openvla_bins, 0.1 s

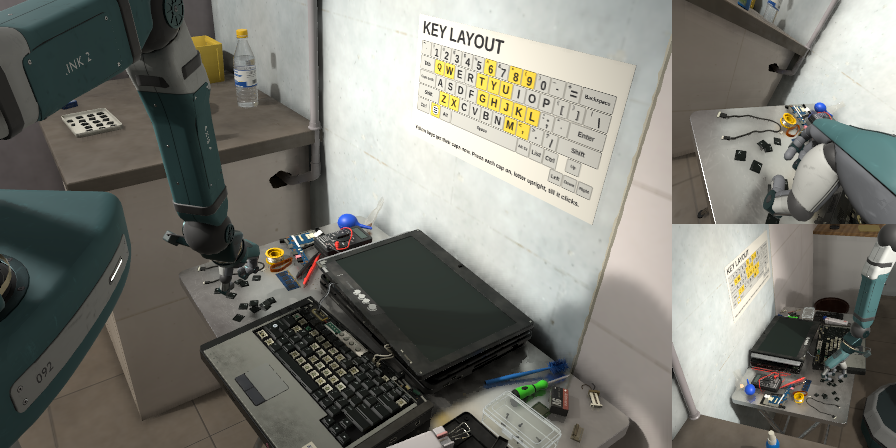R -192 119 1074, -16 80 58, 48 -45 76, 15, tips 17 26 106, 17 68 107, 6 43 74. Base. Camera 695, 0 -86 -51

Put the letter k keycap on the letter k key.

119 129 139 129 124 127 40 128 128 128 128 128 128 128 128 128 128 128 128
